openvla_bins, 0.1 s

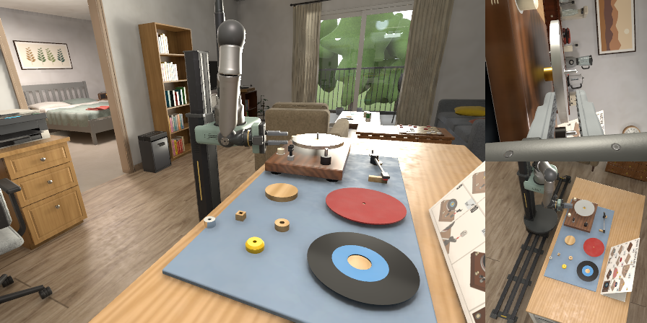R 157 -87 980, 97 2 -23, -6 -94 -34, 22. Base. Camera 343, -4 -94 -33

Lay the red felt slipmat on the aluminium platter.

128 122 126 128 128 128 51 128 128 128
